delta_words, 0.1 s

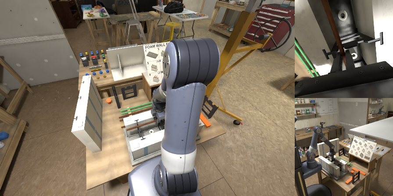R 68 638 405, 1 100 -1, 34 -1 -94, 12. Base. Head -20 47. Camera 821, 0 73 68, 100 0 0

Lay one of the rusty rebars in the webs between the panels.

R right 0 open 10 B500500500
